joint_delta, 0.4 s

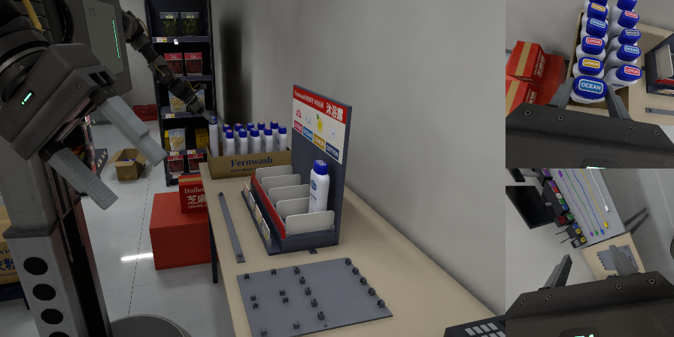R joints 93 117 -73 143 -72 -10 38, 313 -561 475, 63 -14 -77, -75 16 -64, 70. L joints 62 100 -119 104 9 -7 -92, 349 657 235, 67 5 -74, 8 -100 0, 57. Torso joints 917. Base. Camera 416 -879 607, 7 92 -38, 100 -8 -1

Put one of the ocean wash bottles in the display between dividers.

R500499498499501499499500 L503594661665337419530490 B500500500
